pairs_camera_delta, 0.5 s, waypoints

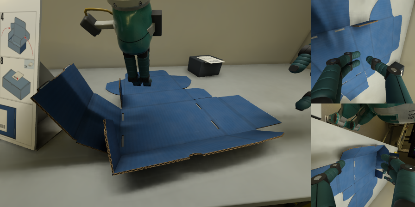R 244 -27 189, -68 71 17, -65 -48 -59, 86, tips 0 -52 145, 12 50 147, -12 51 147. L -27 -71 288, 5 46 89, 9 -89 45, 13, tips 0 16 145, 12 -14 146, -12 -14 146. Base. Head -7 35. Camera 1043, 0 -82 -57

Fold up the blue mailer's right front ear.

R: position x=+10 y=+69 z=+16 rotation rx=-3.8 ry=-9.0 rz=+9.4 grip=+2 thumb thumb_x=+0 thumb_y=-1 thumb_z=+0 index index_x=+0 index_y=+1 index_z=+0 middle middle_x=+0 middle_y=+1 middle_z=+0 | L: position x=+20 y=+64 z=+39 rotation rx=+0.0 ry=-0.1 rz=-0.1 grip=+1 thumb thumb_x=+0 thumb_y=+0 thumb_z=+0 index index_x=+0 index_y=-1 index_z=+1 middle middle_x=+0 middle_y=-1 middle_z=+1 | base forward=+0 left=+0 turn_left=+0.0
